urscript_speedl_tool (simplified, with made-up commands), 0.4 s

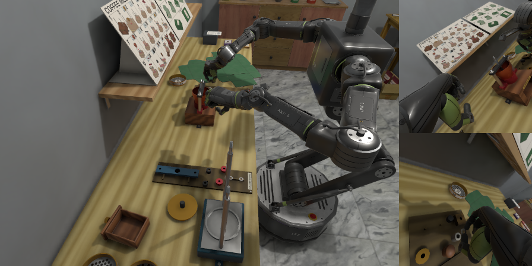R 55 676 1200, -2 100 2, -57 -3 82, 3, tips 18 33 106, 19 58 108, 6 44 64, -10 41 58, -22 41 52. L 48 542 766, -40 87 30, 70 50 -52, 12, tips 17 -27 106, 18 -66 108, 6 -44 74, -10 -40 66, -22 -39 60. Base. Camera 760, 0 66 75, 100 0 0

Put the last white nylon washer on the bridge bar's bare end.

right: speedl(in_tool([0.150, -0.117, -0.153, 0.01, 0.03, -0.54]), a=5)
right: rq_move(255)
right: set_thumb([0.000, 0.000, 0.000])
right: set_index([0.000, 0.000, 0.000])
right: set_middle([0.000, 0.000, 0.000])
right: set_ring([0.000, 0.000, 0.000])
right: set_little([0.000, 0.000, 0.000])
left: speedl(in_tool([-0.001, 0.000, 0.000, 0.00, 0.00, 0.00]), a=5)
left: rq_move(221)
left: set_thumb([0.000, 0.000, 0.000])
left: set_index([0.000, 0.000, 0.000])
left: set_middle([0.000, 0.000, 0.000])
left: set_ring([0.000, 0.000, 0.000])
left: set_little([0.000, 0.000, 0.000])
set_base([0.000, 0.000, 0.000])
